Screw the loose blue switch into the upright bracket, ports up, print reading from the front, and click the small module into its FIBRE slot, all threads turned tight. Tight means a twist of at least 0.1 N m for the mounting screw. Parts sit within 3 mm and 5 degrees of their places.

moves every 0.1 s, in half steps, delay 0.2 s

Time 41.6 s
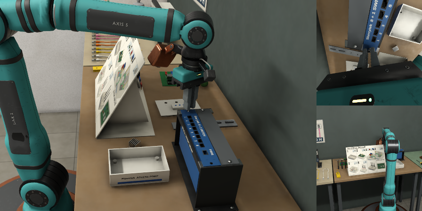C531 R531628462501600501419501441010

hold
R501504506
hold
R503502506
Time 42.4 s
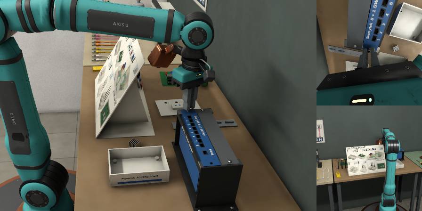C531 R531628462500600500419500441010

R498504500
R498504500
R498504500
hold
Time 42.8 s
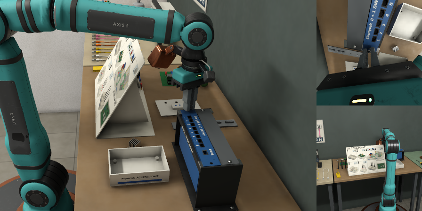C531 R531629462500600500419500441010

R498502500
R498502500
R498504500
R500504500
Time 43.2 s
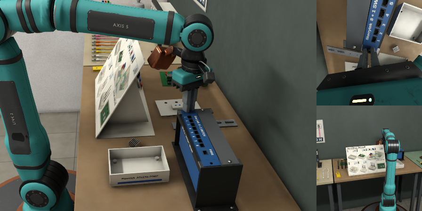C531 R531630462500600499419499441010

R498504500
R498506500
hold
R498504500
R498502500
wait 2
R498498500
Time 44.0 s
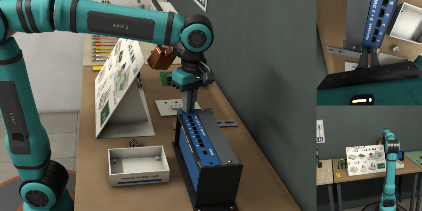C531 R531630462500600500419499441010

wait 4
R498498500500516500500
R498498500500536500500
R498498500500574500500
R498498500500606498500
R498498500500628498500
R498498500500634498500
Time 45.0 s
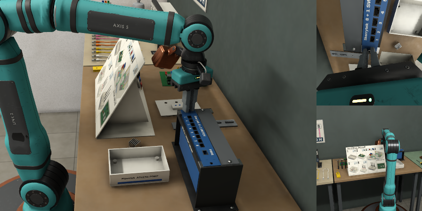C531 R531630462499600500406499465010

R498498500500636498500
R498498500500638498500
R498498500498638498500
R496498500498638498500
